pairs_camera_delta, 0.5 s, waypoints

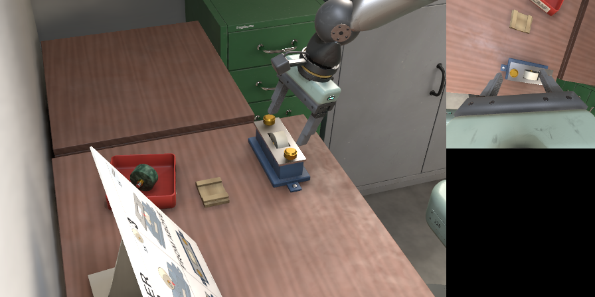R 123 -48 1100, -29 72 63, -55 -67 51, 80. Camera 774, 0 -79 -61

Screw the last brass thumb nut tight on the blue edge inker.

position x=-19 y=-28 z=-19 rotation rx=+2.9 ry=-8.7 rz=+11.2
